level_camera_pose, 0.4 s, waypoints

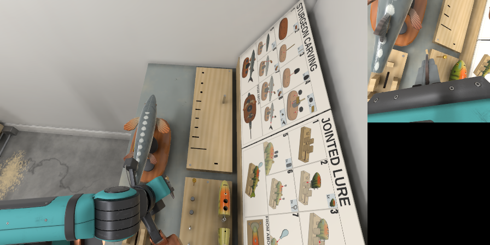R -70 655 169, 31 84 44, 80 -48 36, 4. Base. Camera 1645, -2 87 50, 100 3 0
R483664292531584544580452536004 B500500500

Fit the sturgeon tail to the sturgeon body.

R463663273511566574599486497000
